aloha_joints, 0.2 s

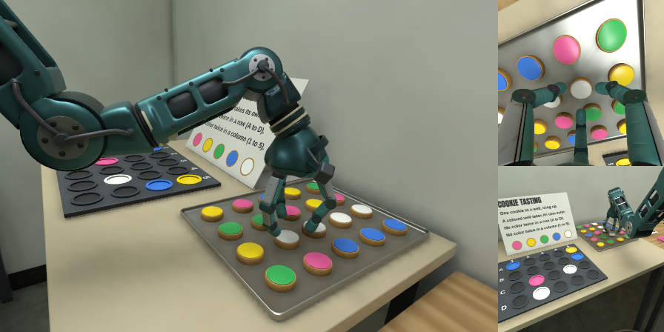R joints 25 25 90 -22 -81 -148, 505 -245 48, 0 0 -100, -50 86 0, 52, tips 0 -35 152, 30 17 153, -29 17 153. Torso joints 710. Base. Camera 140 -502 296, 67 66 -33, 72 -70 5
[0.440, 0.440, 1.563, -0.379, -1.408, -2.591, 0.35, 0.000, -0.035, 0.152, 0.030, 0.017, 0.153, -0.029, 0.017, 0.153, 0.710, 0.000, 0.000, 0.000]

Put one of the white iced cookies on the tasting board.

[0.440, 0.422, 1.516, -0.384, -1.347, -2.567, 0.36, 0.000, -0.035, 0.152, 0.030, 0.018, 0.153, -0.029, 0.018, 0.153, 0.710, 0.000, 0.000, 0.000]
